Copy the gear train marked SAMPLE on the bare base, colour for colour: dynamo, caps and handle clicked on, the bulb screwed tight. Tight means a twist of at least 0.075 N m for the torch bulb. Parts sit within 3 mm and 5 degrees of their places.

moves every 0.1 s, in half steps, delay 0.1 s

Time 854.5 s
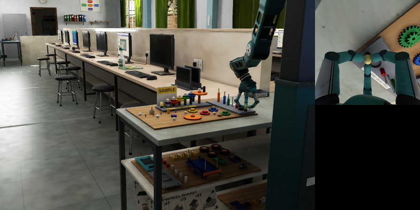C515 R617612668499600500417500555020t500482635i516509636m484509636e612531617

R499500498502384499500t500499501m499500500
R500500500502384499500
R500500500502384499500i501500501
R500500500502384499500t500503500i498499500m502499500
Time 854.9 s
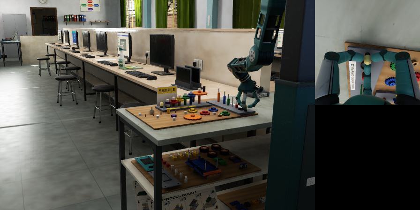C515 R617611668500600500403500476022t500481636i516509636m483510636e613536602

R499500498500384500500t500505500i496498500m504498500
R499500498501394502500i496498500
R502500499503432501500t500504500i496498500m504498500
R500500500503480501500t500502498i497498497m503498497
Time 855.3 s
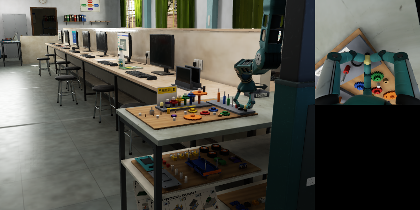C515 R617611668500600499441500419015t500485637i514508637m486508637e616538591

R500502500501540502500t500504496i493496494m507496494
R500502500501588502500
R500500500500612500500i494497496m507496495
R500498500499616498500t500505497i494496496m508495495
